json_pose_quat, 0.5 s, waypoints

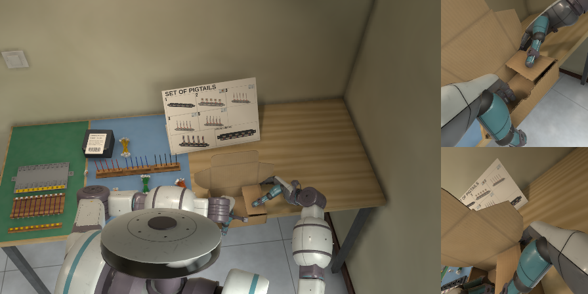R 712 -102 867, -33 85 -40, 93 21 -31, 119, tips 22 -14 152, 30 128 154, 6 131 154. L 570 -18 828, -11 -1 -99, -98 -14 11, 80, tips 21 -8 153, 30 -108 155, 6 -108 155. Base. Camera -302 -231 2403, 61 17 -78, 28 -96 1
{"right": {"position": [0.712, -0.102, 0.867], "rotation": [0.499, -0.586, -0.597, -0.226], "gripper": 0.119, "thumb": [0.022, -0.014, 0.152], "index": [0.030, 0.128, 0.154], "middle": [0.006, 0.131, 0.154]}, "left": {"position": [0.570, -0.018, 0.828], "rotation": [0.040, 0.754, -0.655, -0.035], "gripper": 0.080, "thumb": [0.021, -0.008, 0.153], "index": [0.030, -0.108, 0.155], "middle": [0.006, -0.108, 0.155]}, "base": [0.000, 0.000, 0.000]}

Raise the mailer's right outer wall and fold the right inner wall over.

{"right": {"position": [0.712, -0.102, 0.866], "rotation": [0.498, -0.585, -0.597, -0.228], "thumb": [0.018, -0.010, 0.151], "index": [0.030, 0.130, 0.154], "middle": [0.006, 0.130, 0.154]}, "left": {"position": [0.568, -0.018, 0.821], "rotation": [0.049, 0.752, -0.655, -0.047], "thumb": [0.021, -0.007, 0.153], "index": [0.031, -0.106, 0.156]}}
